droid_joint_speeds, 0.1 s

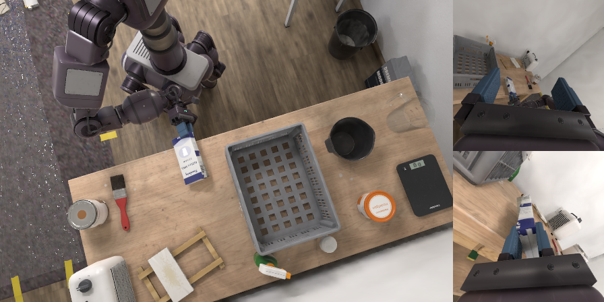R joints -3 47 -47 121 -67 -98 -141, 385 -360 937, 72 -69 7, -39 -32 86, 27. L joints 62 30 -14 129 -108 62 43, 446 -13 1437, 26 -96 -7, -87 -27 41, 94. Torso joints 298. Camera 633 -509 2096, -6 14 -99, 89 46 1

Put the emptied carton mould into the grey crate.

[0.07, -0.01, -0.13, -0.15, -0.03, -0.08, -0.63, 0.80, 0.00, 0.00, 0.00, 0.00, 0.00, 0.00, 0.00, 0.00, 0.000]
